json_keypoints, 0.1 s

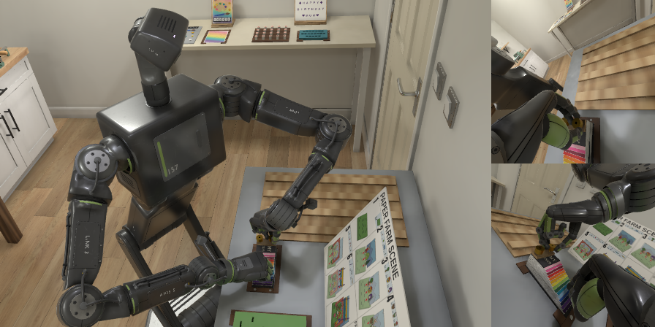R 330 31 41, -2 40 -92, 41 84 36, 0, tips 21 44 80, 17 48 125, 6 44 74, -10 40 66, -22 38 60. L 280 126 71, 1 0 -100, 95 -32 1, 12, tips 16 -31 124, 24 -60 125, 6 -57 124, -10 -43 56, -22 -42 51. Base. Camera 914 -488 1069, -59 51 -63, 69 72 -7
{"right": {"points": [332.4, -16.7, 151.3, 326.1, 22.9, 37.7, 334.3, 39.7, 44.9], "thumb": [21.2, 44.4, 80.2], "index": [17.2, 47.8, 124.5], "middle": [5.9, 43.6, 74.3], "ring": [-10.2, 39.9, 66.2], "little": [-22.2, 38.3, 60.2]}, "left": {"points": [279.3, 126.3, 190.7, 295.6, 121.2, 70.8, 264.9, 131.6, 70.6], "thumb": [16.1, -31.1, 124.0], "index": [23.5, -60.2, 125.5], "middle": [6.4, -56.8, 124.4], "ring": [-10.3, -43.2, 56.0], "little": [-22.2, -42.0, 50.7]}, "base": [0.0, 0.0, 0.000]}

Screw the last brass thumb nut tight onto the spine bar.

{"right": {"points": [332.5, -16.7, 151.8, 326.2, 22.9, 38.3, 334.5, 39.7, 45.5], "thumb": [20.8, 44.2, 80.1], "index": [17.1, 47.6, 124.5], "middle": [5.7, 43.9, 74.4], "ring": [-10.3, 40.1, 66.7]}, "left": {"points": [276.9, 124.8, 190.8, 285.5, 117.5, 70.9, 271.8, 132.1, 70.8], "thumb": [17.3, -46.8, 119.0], "index": [21.6, -48.9, 121.3], "middle": [6.3, -53.6, 122.9], "ring": [-10.6, -42.6, 55.9], "little": [-21.8, -42.0, 50.6]}}
